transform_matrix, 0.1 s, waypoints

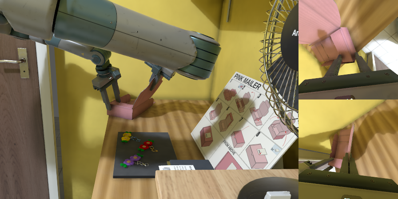R 763 -258 150, 41 45 -80, 3 -88 -48, 2. L 704 -94 57, 40 1 -92, -90 22 -38, 54. Base. Camera -209 -675 416, 88 38 -30, 41 -91 5
right matrix: 0.913 0.029 0.406 0.763 -0.172 -0.877 0.449 -0.258 0.369 -0.480 -0.796 0.150; gripper: 0.002
left matrix: -0.195 -0.898 0.395 0.704 -0.976 0.216 0.009 -0.094 -0.094 -0.384 -0.919 0.057; gripper: 0.054
base: 0.000 0.000 0.000

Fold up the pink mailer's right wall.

right matrix: 0.918 0.057 0.392 0.762 -0.140 -0.879 0.455 -0.258 0.371 -0.473 -0.799 0.146; gripper: 0.000
left matrix: -0.404 -0.884 0.235 0.704 -0.909 0.416 0.001 -0.099 -0.098 -0.213 -0.972 0.049
base: 0.000 0.000 -0.001
